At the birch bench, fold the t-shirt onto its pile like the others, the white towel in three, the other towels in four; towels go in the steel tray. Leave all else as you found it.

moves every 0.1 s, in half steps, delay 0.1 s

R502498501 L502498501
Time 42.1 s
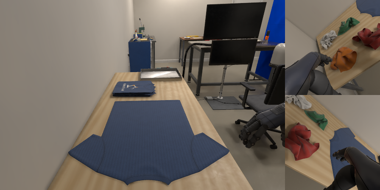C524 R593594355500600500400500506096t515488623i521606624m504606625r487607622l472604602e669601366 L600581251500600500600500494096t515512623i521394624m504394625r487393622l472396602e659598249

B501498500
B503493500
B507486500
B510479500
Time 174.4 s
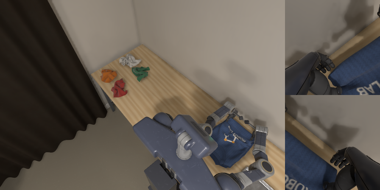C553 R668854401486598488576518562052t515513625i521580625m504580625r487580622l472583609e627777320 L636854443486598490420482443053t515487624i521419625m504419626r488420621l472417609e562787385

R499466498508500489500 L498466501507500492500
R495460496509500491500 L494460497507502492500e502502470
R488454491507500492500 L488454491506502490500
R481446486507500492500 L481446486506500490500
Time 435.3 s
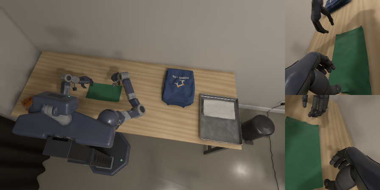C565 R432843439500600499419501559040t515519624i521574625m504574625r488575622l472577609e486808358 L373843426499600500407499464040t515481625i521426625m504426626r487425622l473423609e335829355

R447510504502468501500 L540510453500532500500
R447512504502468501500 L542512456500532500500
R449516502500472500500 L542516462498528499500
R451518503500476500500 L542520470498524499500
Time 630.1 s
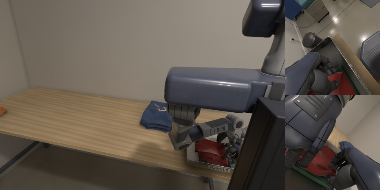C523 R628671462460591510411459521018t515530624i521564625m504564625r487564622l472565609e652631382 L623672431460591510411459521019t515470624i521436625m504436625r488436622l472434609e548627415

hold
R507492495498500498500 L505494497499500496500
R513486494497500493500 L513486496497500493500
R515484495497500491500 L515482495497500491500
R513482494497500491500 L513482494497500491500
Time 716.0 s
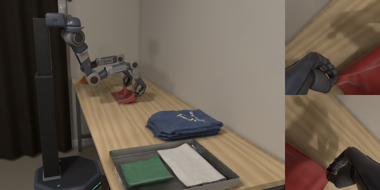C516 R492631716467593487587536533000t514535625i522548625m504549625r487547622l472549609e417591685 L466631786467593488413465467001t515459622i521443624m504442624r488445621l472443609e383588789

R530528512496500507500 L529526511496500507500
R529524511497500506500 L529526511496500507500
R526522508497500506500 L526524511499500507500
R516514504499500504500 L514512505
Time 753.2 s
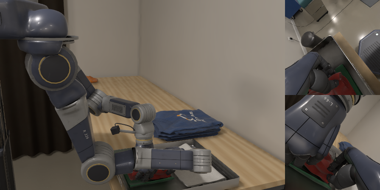C516 R524633470485591540470458585001t514533624i521549625m504550626r487547622l473549609e469594414 L498634459485590540469457585002t514468625i521450625m504452626r487452622l473451609e450584519

hold
hold
R497498500501498499500 L497498500500500497500
Rt502508498i500496499m501499499r500503500l499503500 L496496502t502487497i500501499m500501499r500497500l499497500
Rt501502499i500506500m500507499r500507500l498511501 Lt501496498i501492501m499491500r500490501l498491501
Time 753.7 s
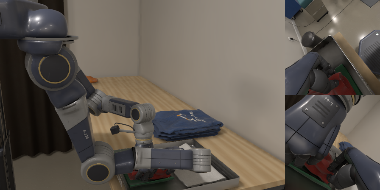C516 R524633470486590540469457585001t514533624i521549625m504550626r487547622l472549609e469594414 L498634459486591540469458585002t514468625i521450625m504452626r487452622l473451609e449584519

Rt501497500i500508499m500511500r500516500l499518501 L497498500499500499500t501503499i500485501m500488500r500487500l499485500
Rt501495501i500514501m500511500r500513500l500513500 Lt501505499i500485500m500485499r500486499l500484500
Rt500495501i500513500m500509500r500510500 Lt501507500i500487499m500489499
Ri500507500l501503499 Li500494499r500493499l501494500
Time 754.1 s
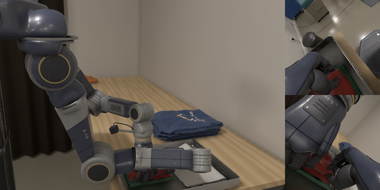C516 R524633471486590540469457585015t515531624i521560626m504561626r487562622l471565610e469594414 L498634459486591539469458585018t515470624i521437626m504438625r487438622l472435610e449585520

Rm500502500r500502500 Lt500501500
Lr500498500
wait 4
L499500501
hold
hold
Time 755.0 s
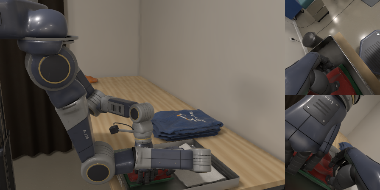C516 R524633471486590540469457585020t515529625i521564625m504565625r487565622l472567609e469594414 L498634459486591539469458585024t515473624i521433626m504434625r487433621l473432610e449585520

hold
R501492493496500499500 L500492492499500499500
R504486484493500496500 L504486484496500499500
R504484482493500496500 L505484480493500499500
R502484483491500497500 L504482482491500497500
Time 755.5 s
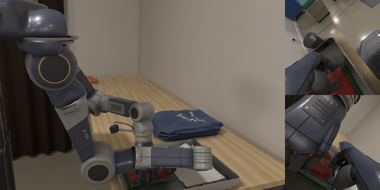C516 R525631468487592537468461586020t515529625i521564625m504565625r487565622l472567609e469594414 L499632457487592537469460586024t515473624i521433626m504434625r487433621l473432610e450584519

R503478489489500497500 L503476489489500495500
R500470497484500496500 L500472497486500495500
R496466504480500492500 L496466504481500493500
R495464509479502491500 L493462510477500492500
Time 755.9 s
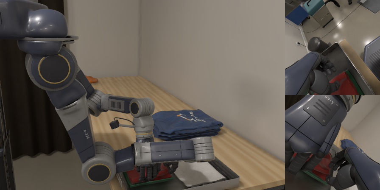C516 R526626466490596528467471590020t515529625i521564625m504564625r487565622l472567609e470594414 L500627455490595528468470590024t515473624i521433626m504434625r487433621l473432610e447585521

R495462509479502494500 L493462516477498492500
R496464504480504495500 L494464521481496493500
R496468499484512496500 L495468528486488495500
R498470493489520497500 L495470537490478496500
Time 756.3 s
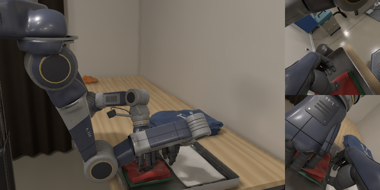C516 R525619467496599513469487594020t515529625i521564625m504564625r487565622l472567609e470594416 L499619458496599513464486592024t515473624i521433626m504434625r487433621l473432610e437589523

R500472489491524497500 L494472544493474496500
R500474489493524499500 L493474545494474494500
R500476489492524500500 L494476547494474494500
R500476489492524500500 L494476547493474496500
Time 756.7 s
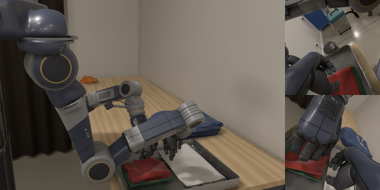C516 R526613464499600507486493599020t515529625i521564625m504564625r487565622l472567609e468595415 L498613467498600506446494584024t515473624i521433626m504434625r487433621l473432610e426593522

R501476487491524497500 L494476547494474497500
R501476487491524497500e492502506 L491476547494474497500
R498480487494528500500e487502505 L491480544496472499500
R495482485497532500500 L490482543499470499500
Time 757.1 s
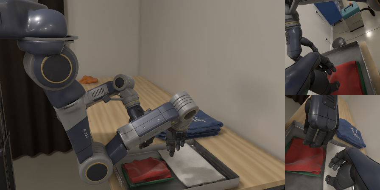C516 R526608462500600500505500600020t515529625i521564625m504564625r487565622l472567609e466595415 L497608478500600500430500572024t515473624i521433626m504434625r487433621l473432610e417596518

R495484482500534500500 L488484541500468500500
R495486482500534500500 L487488543501468501500
R497488483500534500500 L487490543501468501500
R497488483500536500500 L488488544501468499500
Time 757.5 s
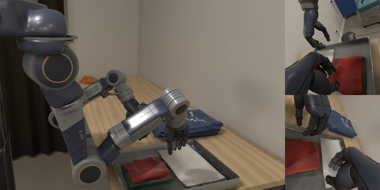C516 R526605458500600500531500595020t515529625i521564625m504564625r487565622l472567609e461597413 L494605487500600500415500553024t515473624i521433626m504434625r487433621l473432610e411598511

R497488483500536500500 L487488543501468499500
R494488483500532500500 L488488539500470500500
R495492490501520499500 L492492523501480501500
hold
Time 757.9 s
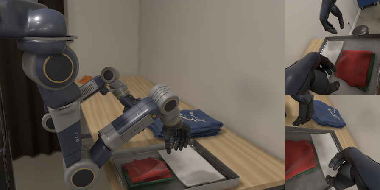C516 R525602454500600500553500585020t515529625i521564625m504564625r487565622l472567609e457598411 L492602496500600500405501532024t515473624i521433626m504434625r487433621l473432610e408599506

hold
hold
hold
hold
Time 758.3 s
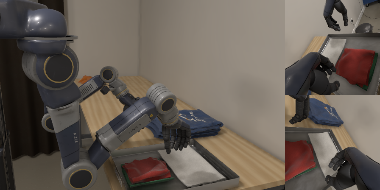C516 R525602455500600501554499584020t515529625i521564625m504564625r487565622l472567609e457598411 L492602496500600500405500531024t515473624i521433626m504434625r487433621l473432610e408599506

hold
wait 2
B500502500
B500507500
B499512500
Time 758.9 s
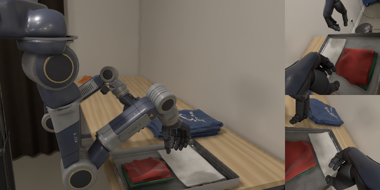C516 R525602455500600501554499584020t515529625i521564625m504564625r487565622l472567609e456598412 L492602497500600501405500531024t515473624i521433626m504434625r487433621l473432610e408599508

R497498503 B499516500
L496500504499500499500 B499520500
B499525500
B498529500
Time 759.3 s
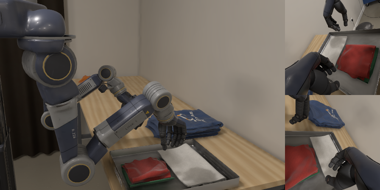C516 R522602463500600501554499584020t515529625i521564625m504564625r487565622l472567609e453598420 L488602505500600500405500531024t515473624i521433626m504434625r487433621l473432610e404599515

L497498500 B498533500
B498537500
B498541500
L497500503 B498545500
